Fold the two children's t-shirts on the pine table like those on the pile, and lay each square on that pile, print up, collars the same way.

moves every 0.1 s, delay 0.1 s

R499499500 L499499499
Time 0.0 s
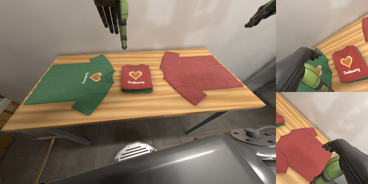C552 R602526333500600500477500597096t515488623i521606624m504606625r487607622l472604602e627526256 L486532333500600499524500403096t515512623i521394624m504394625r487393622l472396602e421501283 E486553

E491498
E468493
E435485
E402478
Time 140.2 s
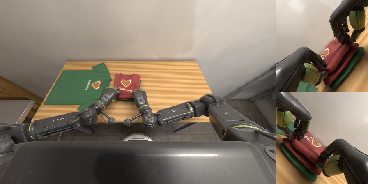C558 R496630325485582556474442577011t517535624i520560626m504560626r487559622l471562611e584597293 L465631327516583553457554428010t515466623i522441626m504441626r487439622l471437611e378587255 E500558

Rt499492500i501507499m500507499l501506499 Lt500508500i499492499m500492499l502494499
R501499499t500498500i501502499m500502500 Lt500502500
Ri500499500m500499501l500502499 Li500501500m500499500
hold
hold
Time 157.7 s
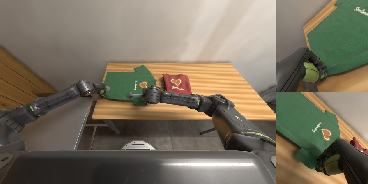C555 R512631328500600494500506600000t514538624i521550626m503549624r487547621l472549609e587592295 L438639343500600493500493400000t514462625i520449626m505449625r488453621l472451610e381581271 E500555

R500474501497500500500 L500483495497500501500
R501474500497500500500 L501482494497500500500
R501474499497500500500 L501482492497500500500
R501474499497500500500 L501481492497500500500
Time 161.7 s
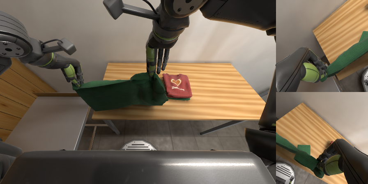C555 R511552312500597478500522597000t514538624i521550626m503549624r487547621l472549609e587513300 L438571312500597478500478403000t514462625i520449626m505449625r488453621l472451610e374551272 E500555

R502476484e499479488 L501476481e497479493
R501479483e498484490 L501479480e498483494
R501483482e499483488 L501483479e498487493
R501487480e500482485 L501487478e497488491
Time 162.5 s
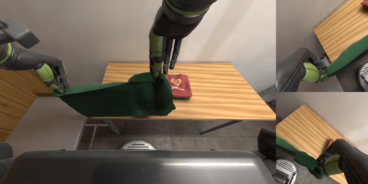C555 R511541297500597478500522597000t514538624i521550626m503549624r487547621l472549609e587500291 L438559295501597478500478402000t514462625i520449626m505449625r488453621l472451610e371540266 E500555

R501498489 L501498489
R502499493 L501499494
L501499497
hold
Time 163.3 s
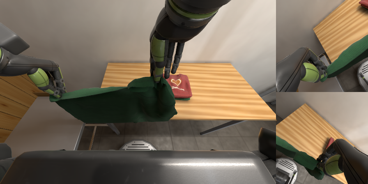C555 R511540294500597477500523597000t514538624i521550626m503549624r487547621l472549609e587499290 L438559293501597477500477403000t514462625i520449626m505449625r488453621l472451610e371540264 E500555

L502499498
hold
hold
hold
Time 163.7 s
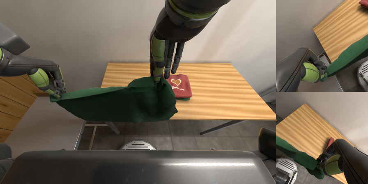C555 R511540294500597477500523597000t514538624i521550626m503549624r487547621l472549609e587499290 L438559292501597477500477403000t514462625i520449626m505449625r488453621l472451610e371540264 E500555

hold
hold
hold
hold
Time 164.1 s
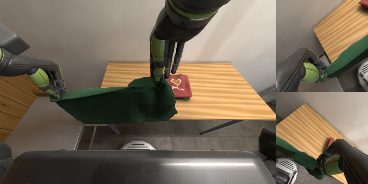C555 R511540294500597477500523597000t514538624i521550626m503549624r487547621l472549609e587499290 L438559292501597477500477403000t514462625i520449626m505449625r488453621l472451610e371540264 E500555

hold
hold
hold
hold
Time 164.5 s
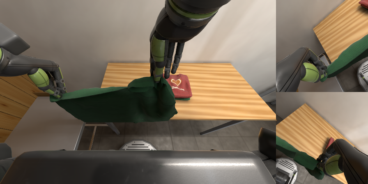C555 R511540294500597477500523597000t514538624i521550626m503549624r487547621l472549609e587499290 L438559292501597477500477403000t514462625i520449626m505449625r488453621l472451610e371540264 E500555

hold
hold
hold
hold
hold
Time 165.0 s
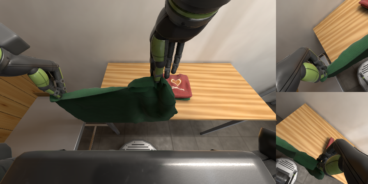C555 R511540294500597477500523597000t514538624i521550626m503549624r487547621l472549609e587499290 L438559292501597477500477403000t514462625i520449626m505449625r488453621l472451610e371540264 E500555

hold
hold
R502500499
R502503499500500499500 L502502499500500501500
R502507499 L502506500
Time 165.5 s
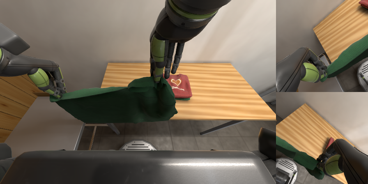C555 R512541294500597477500523597000t514538624i521550626m503549624r487547621l472549609e587499291 L438560292500597477500477403000t514462625i520449626m505449625r488453621l472451610e371540265 E500555

R502511499 L502511500
R501515499499500500500 L501512501
R501518500 L501507500
R501519501499500500500 L501502499499500500500
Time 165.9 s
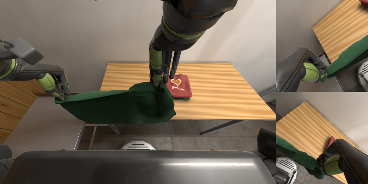C555 R512546294501597476500524597000t514538624i521550626m503549624r487547621l472549609e587501292 L438564293500597477500477403000t514462625i520449626m505449625r488453621l472451610e370542264 E500555

R502512501499500501500
hold
hold
R501499498
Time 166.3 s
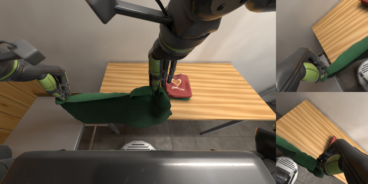C555 R512551295500597475500525597000t514538624i521550626m503549624r487547621l472549609e588503294 L438564293500597476500476403000t514462625i520449626m505449625r488453621l472451610e370542263 E500555

hold
hold
hold
hold
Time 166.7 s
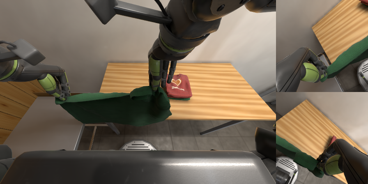C555 R512551295500597475500525597000t514538624i521550626m503549624r487547621l472549609e587503294 L438564293500597476500476403000t514462625i520449626m505449625r488453621l472451610e370542263 E500555

hold
hold
hold
hold
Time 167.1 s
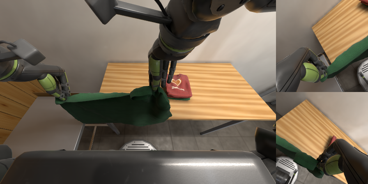C555 R512551295500597475500525597000t514538624i521550626m503549624r487547621l472549609e587503294 L438564293500597476500476403000t514462625i520449626m505449625r488453621l472451610e370542263 E500555

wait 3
R501501501499500500500 L501499499498500500500
R501503503497500500500 L501500500496500500500
R501505505495500500500 L501505504495500501500
R501507508494500500500 L501510508494500501500
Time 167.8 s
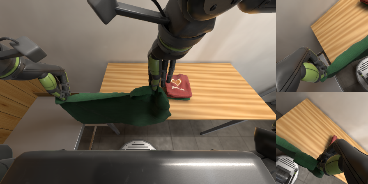C555 R512552296500596473500527596000t514538624i521550626m503549624r487547621l472549609e587504295 L438565293500596472500472404000t514462625i520449626m505449625r488453621l472451610e371542264 E500555

R501509510493500500500 L502514510493501500500
R501511512492500500500 L502516512493500500500
R501513514493500500500 L501518513494500500500
R501515515495500500500 L501520515495500500500
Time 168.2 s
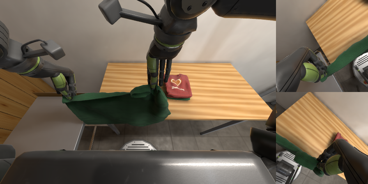C555 R511556301501592462500538592000t514538624i521550626m503549624r487547621l472549609e588509298 L438571298500593462500462407000t514462625i520449626m505449625r488453621l472451610e372545268 E500555

R501515515496500500500 L501521515496500500500
R501516516497500500500 L501521515497500500500
R501516517498500500500 L501521515498500500500
R501515518498500501500e500510505 L501519515498500500500
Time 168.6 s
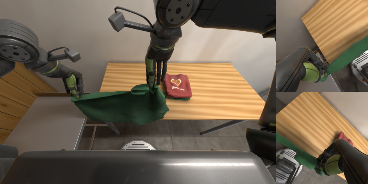C555 R511564309501590456500544590000t514538624i521550626m503549624r487547621l472549609e588517302 L438582306500590456500456410000t514462625i520449626m505449625r488453621l472451610e373550271 E500555

R502513518 L501515515
R502512518 L501512515
R501510519 L501509516
R501508520 L501507517
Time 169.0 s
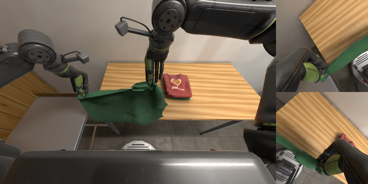C555 R512570317500589455500545589000t514538624i521550626m503549624r487547621l472549609e587521304 L438588313500589455499455411000t514462625i520449626m505449625r488453621l472451610e374552273 E500555

R501507521 L501506517500500501500
R501507521 L501505517
R501506522 L501504518e506500510
R501506522 L501504519
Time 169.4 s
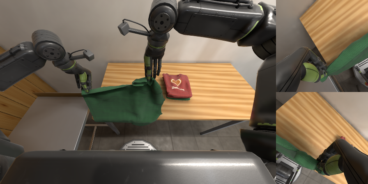C555 R512573326500589455500545589000t514538624i521550626m503549624r487547621l472549609e586523305 L438591320499589455500455411000t514462625i520449626m505449625r488453621l472451610e376554277 E500555

R501506522 L501504519
R501506522 L501505519
R501506522 L502505519
R501507521 L502506519
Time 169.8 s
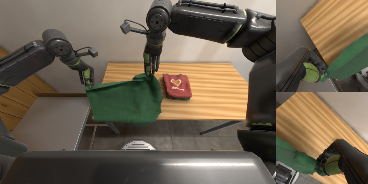C555 R512577337500589455500545589000t514538624i521550626m503549624r487547621l472549609e583527308 L438594329499589455500455411000t514462625i520449626m505449625r488453621l472451610e380555282 E500555

R501508521 L501507519
R501509520 L501507519
R501509520 L501508519
R501509520e490504504 L501509519501500500500
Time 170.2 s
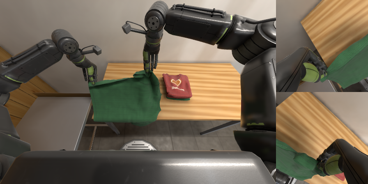C555 R512581346500589455500545589000t514538624i521550626m503549624r487547621l472549609e580531310 L438598338499589455500455411000t514462625i520449626m505449625r488453621l472451610e383557286 E500555

R501510520501501500500 L501509519
R501510519502501500500 L501510518501500500500e508503509
R501511519502500500500 L501510518502500500500e508501509
R501512518 L501511519
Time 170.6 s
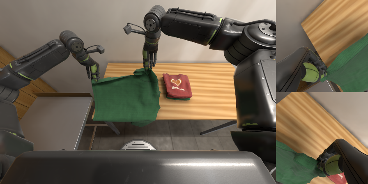C555 R512585354500590456501544590000t514538624i521550626m503549624r487547621l472549609e577532311 L438602346499590456500456410000t514462625i520449626m505449625r488453621l472451610e386558289 E500555

R501513518502500500500 L501512519502500500500
R501513519 L501512518502500500500
R501512517502500500500 L501511516502500500500
R501511514 L501510514502500500500
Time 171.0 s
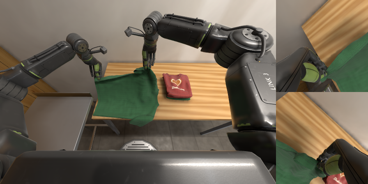C555 R512590363501590457500543590000t514538624i521550626m503549624r487547621l472549609e573535313 L438607354499591458499458409000t514462625i520449626m505449625r488453621l472451610e389559293 E500555

R501508511502500501500 L501508511
R501507509 L501507509
R501505507 L502505507501500500500
R501504504501500500500 L502503504
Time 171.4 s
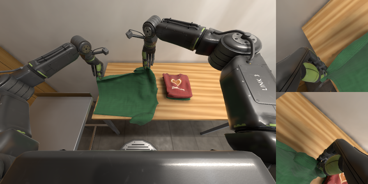C555 R512594368500591459500541591000t514538624i521550626m503549624r487547621l472549609e570538314 L438611359500591459499459409000t514462625i520449626m505449625r488453621l472451610e392561295 E500555

L501501502
hold
R501499499
hold
hold
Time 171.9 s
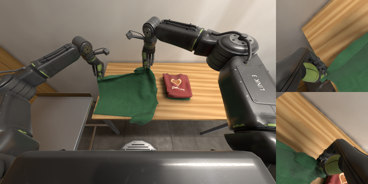C555 R512596369500591460500540591000t514538624i521550626m503549624r487547621l472549609e569539314 L438612361500591459499459409000t514462625i520449626m505449625r488453621l472451610e393562295 E500555

hold
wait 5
B503499500
B512498500
B524497499
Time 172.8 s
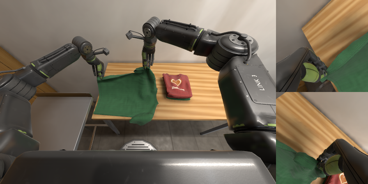C555 R512595370500592460500540592000t514538624i521550626m503549624r487547621l472549609e569539316 L438612361500592460499460408000t514462625i520449626m505449625r488453621l472451610e394562297 E500555

R502501503 B535495498
B540494498
B540494499
B533496499
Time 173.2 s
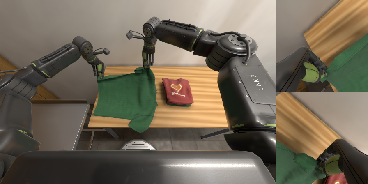C555 R512596370500591459500541591000t514538624i521550626m503549624r487547621l472549609e568540312 L438613361499591459499459409000t514462625i520449626m505449625r488453621l472451610e393562294 E500555

B523497499
B510499500
hold
hold
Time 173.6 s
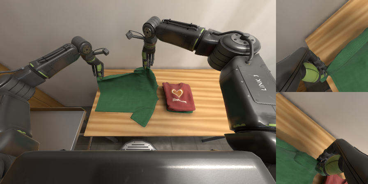C555 R512595368500591460500540591000t514538624i521550626m503549624r487547621l472549609e570539313 L438612359499591459499459409000t514462625i520449626m505449625r488453621l472451610e392561294 E500555

hold
hold
hold
hold
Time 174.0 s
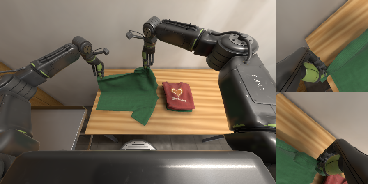C555 R512595370500591460500540591000t514538624i521550626m503549624r487547621l472549609e569539315 L438612361500591459499459409000t514462625i520449626m505449625r488453621l472451610e393562296 E500555

hold
hold
hold
hold
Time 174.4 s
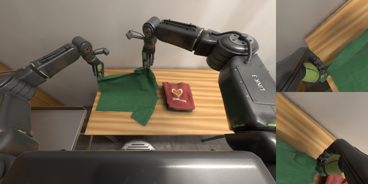C555 R512595369500591460500540591000t514538624i521550626m503549624r487547621l472549609e569539314 L438612360500591459499459409000t514462625i520449626m505449625r488453621l472451610e393562295 E500555

hold
R501502501 L501501501
R501503503501500500500 L501503502501500500500
R501505505503500500500 L501505503503500500500
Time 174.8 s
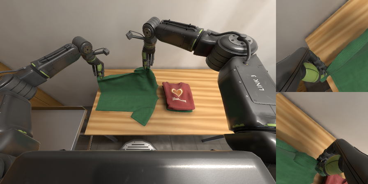C555 R512596370500591460500540591000t514538624i521550626m503549624r487547621l472549609e569540314 L438613361500591459499459409000t514462625i520449626m505449625r488453621l472451610e393562296 E500555

R501506506504500500500 L501507504504500500500
R502509508504500500500 L502510506504499500500
R502511510505500500500 L502511508504499500500
R502512511505500501500 L502512508505500500500
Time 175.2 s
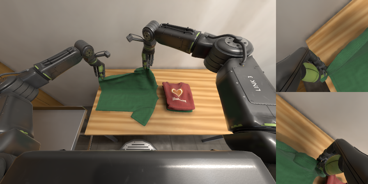C555 R512600375501594466500534594000t514538624i521550626m503549624r487547621l472549609e568542315 L439618365500594465500465406000t514462625i520449626m505449625r488453621l472451610e394564296 E500555

R501512510505500501500 L501512508505500500500
R501512509505500500500 L501511507505500500500
R501512508505500500500 L501511506505500500500
R501512508505500500500 L502511506505499500500
